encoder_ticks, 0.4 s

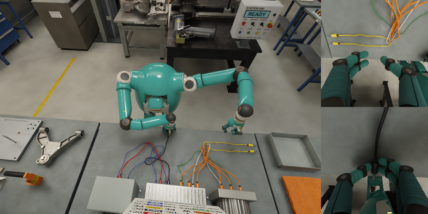R joints 84 9 -78 102 -103 90 13, 245 111 838, -10 -2 -99, 10 -99 1, 12, tips 0 -14 145, 12 16 146, -12 14 147. L joints 51 116 -37 104 -66 89 -78, 344 497 1074, 0 -1 -100, 0 -100 1, 26, tips 0 22 145, 12 -22 147, -12 -21 146. Torso joints 473. Base. Camera 849 95 1972, -59 -5 -80, -8 100 0
3002,2152,1161,3208,874,3077,2194,12,0,-14,145,12,16,146,-12,14,147,2632,3363,1628,3235,1298,3061,1166,26,0,22,145,12,-22,147,-12,-21,146,473,0,0,2048

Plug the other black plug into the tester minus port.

3030,2164,1196,3218,910,3101,2194,0,0,0,138,12,5,142,-12,2,141,2632,3363,1628,3235,1297,3061,1166,26,0,22,146,12,-22,146,-12,-21,146,473,0,0,2048
